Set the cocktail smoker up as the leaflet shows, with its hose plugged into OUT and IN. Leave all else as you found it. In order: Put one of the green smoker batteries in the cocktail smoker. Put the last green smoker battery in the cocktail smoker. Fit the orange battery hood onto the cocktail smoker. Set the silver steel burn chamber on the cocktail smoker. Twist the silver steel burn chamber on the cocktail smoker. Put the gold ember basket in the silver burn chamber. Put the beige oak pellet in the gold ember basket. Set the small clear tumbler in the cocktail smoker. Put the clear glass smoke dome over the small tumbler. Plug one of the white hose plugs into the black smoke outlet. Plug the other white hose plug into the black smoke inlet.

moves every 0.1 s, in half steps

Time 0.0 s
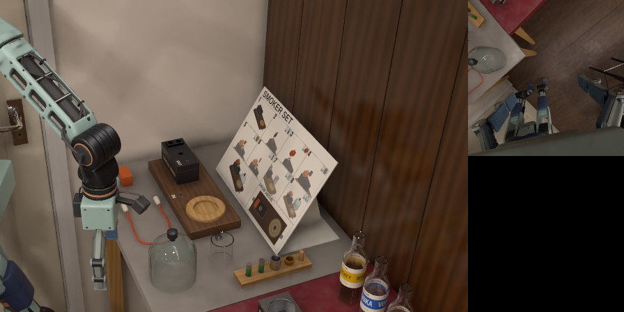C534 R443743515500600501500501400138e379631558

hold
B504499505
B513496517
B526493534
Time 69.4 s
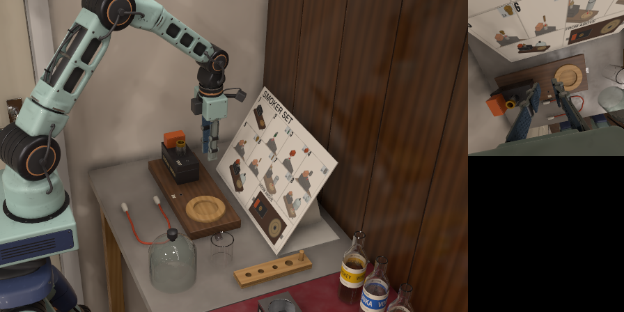C534 R494769655499600500540501408030e437646614

R577510418
R577510418
R577510418499500498500
R576512421
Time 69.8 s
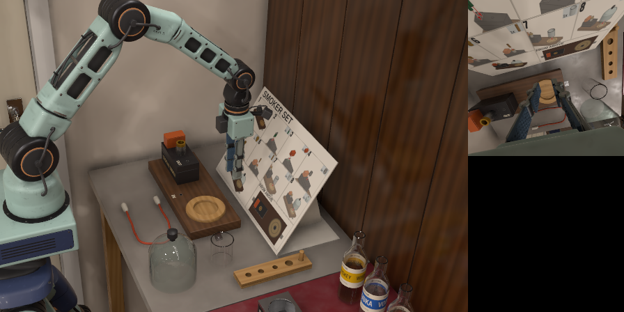C534 R510772637499600500540501408030e445649607

R577514418
R577514420
R577516420
R576518421
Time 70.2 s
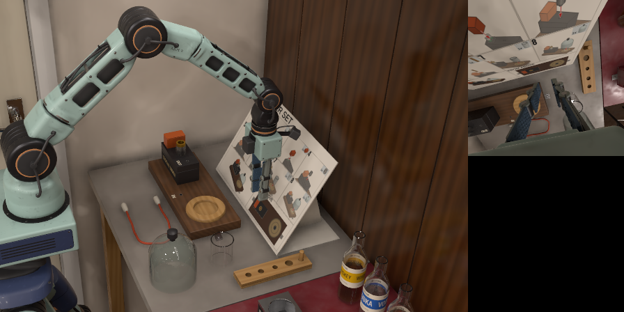C534 R527775619499600501540501408030e456655600

R574522421
R574526421
R574530423
R572538424498500499500
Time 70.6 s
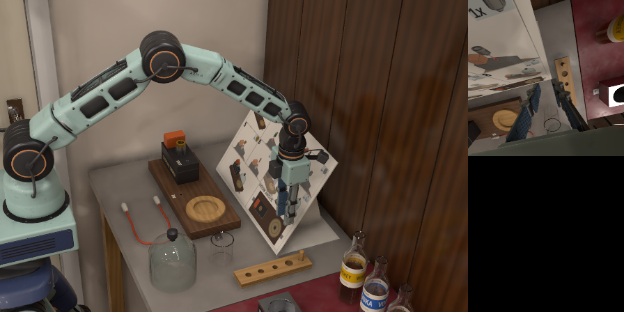C534 R543781602499600501540501408030e467665592

R566548430
R550558447
R535560468
R517540485
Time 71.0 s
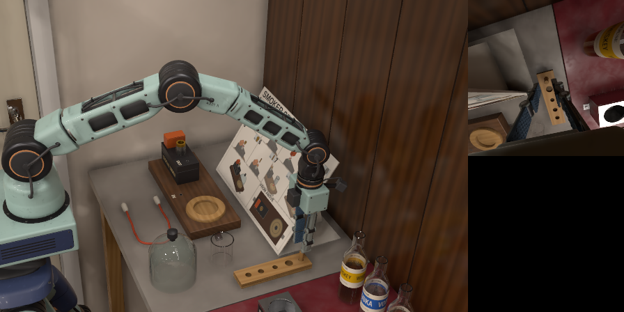C534 R553793591499600500540501408030e476679586

hold
R500498500
R500498500499500498500
hold
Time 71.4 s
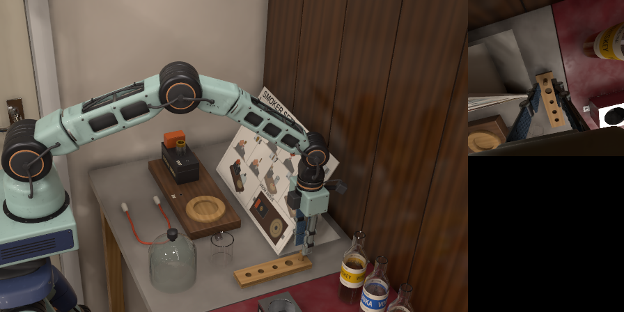C534 R553794591500600500540500408030e476680586

hold
R499518502
R499534504
R501534504
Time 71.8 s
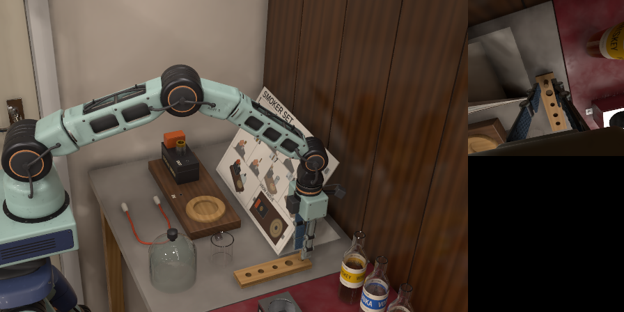C534 R553798591500600500540500408030e477682586

R502520501
hold
hold
R500500500500500500479
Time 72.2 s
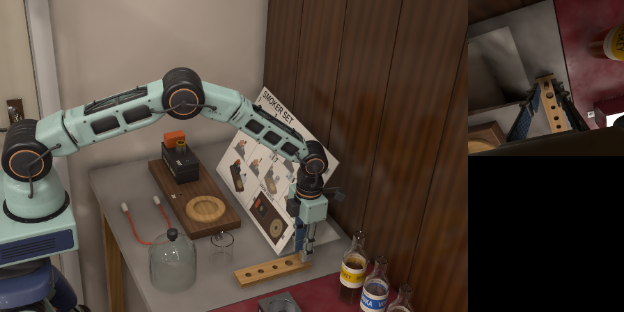C534 R553800591500600500540500408030e478684586

hold
hold
hold
hold
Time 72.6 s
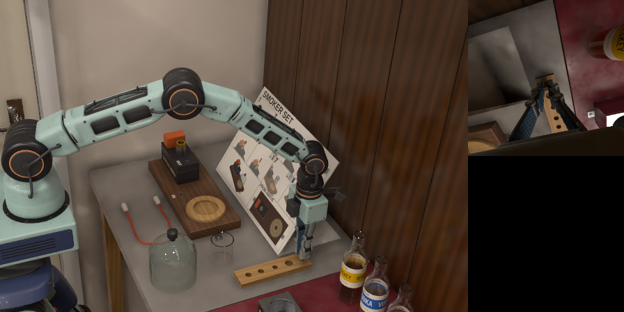C534 R553800591500600500540500408011e478684586

hold
R500496500500500500497
R498478499
R496458501
R487438512
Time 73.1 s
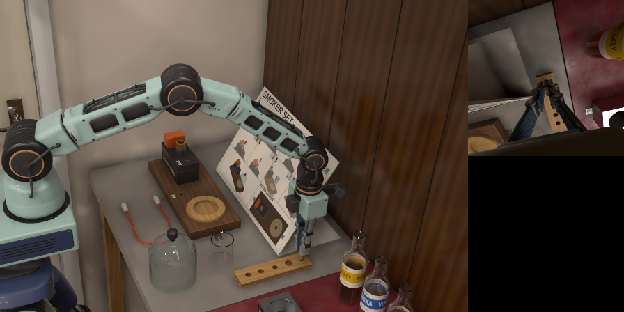C534 R553795591500600500540500408011e476681586

R475428528
R455430548
R439440565
R430452576
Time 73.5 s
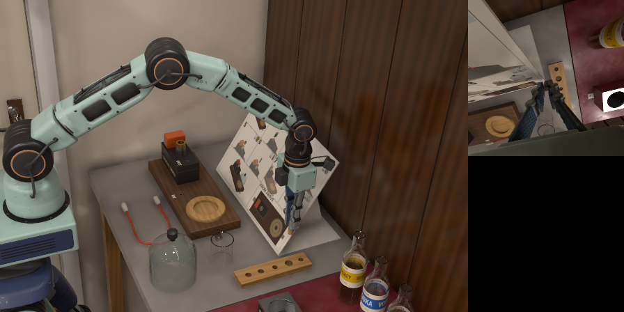C534 R545782599500600500540500408011e468666591

R428462576
R424470577
R424472579502500501500
R423474582e448462537
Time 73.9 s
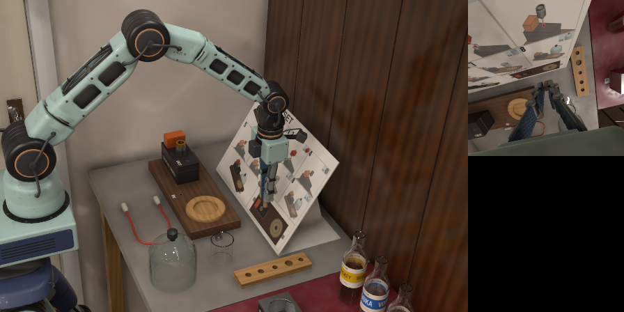C534 R527773619501600500540500408011e456655598

R424478579e448468537
R423480582e451472532
R423482582e454476527
R424484579
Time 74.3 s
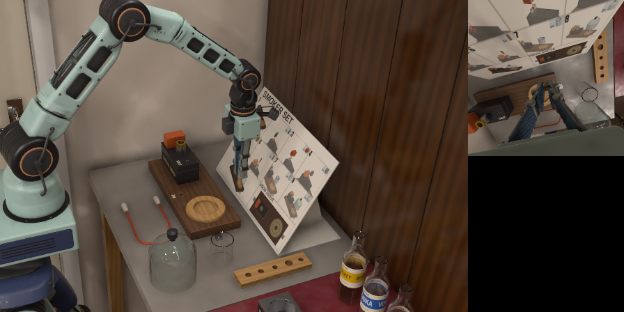C534 R511769637501600500540500408011e445648606

R423484582
R423484582
R423486582500502500500
R422486584
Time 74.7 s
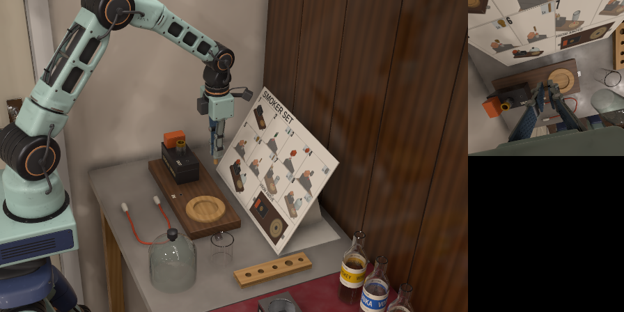C534 R494765655501600500539500408011e435645612

R421488582
R421490582
R426496579
R434508570
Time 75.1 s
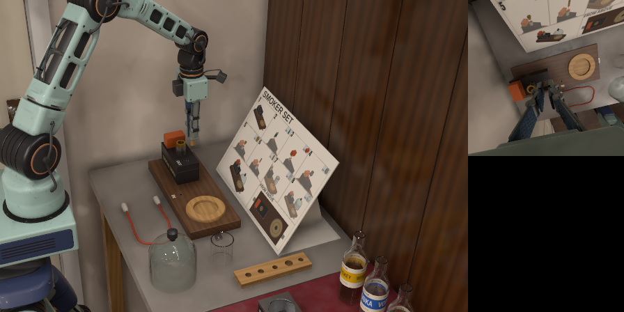C534 R478763673501600499539499408011e427644619

R447518556
R469512531
R491504511
hold
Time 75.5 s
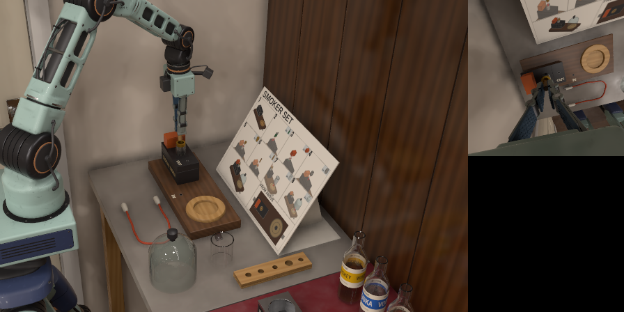C534 R470765681501600499539499408011e425646623

hold
R500506500502500501500
R502512499
R504528499
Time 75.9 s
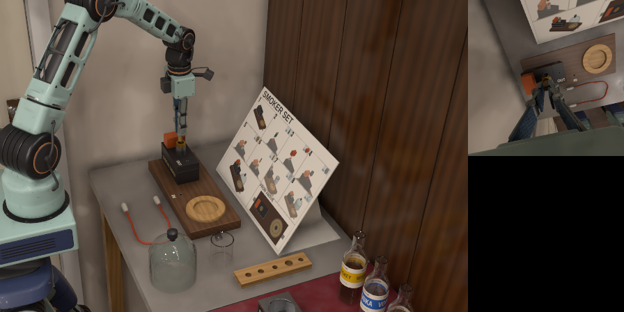C534 R470767681500600501539501408011e426647623

R502540499
R500534500
R500520500
R500508500
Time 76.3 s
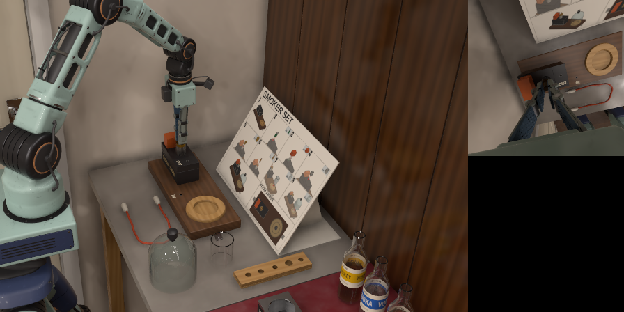C534 R471774681500600500539501408011e428649626

hold
hold
R500500500500500500515
hold
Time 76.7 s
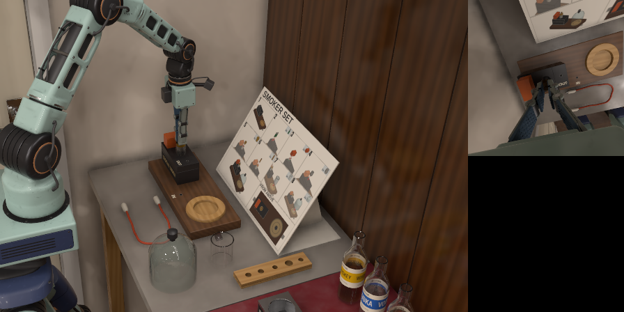C534 R471774681500600501539501408013e428649626

hold
hold
hold
hold
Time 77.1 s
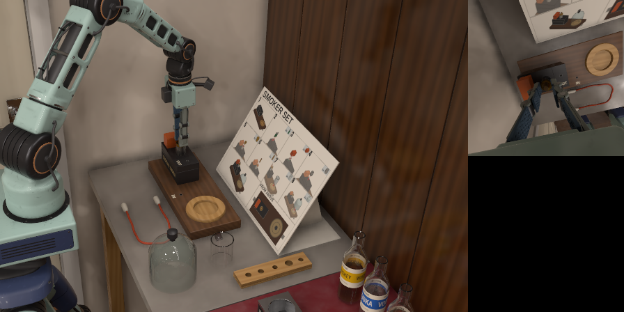C534 R471774681500600501539501408026e428649626

R500492500
R500474500
R506462484502500499540
R517462458500500500540
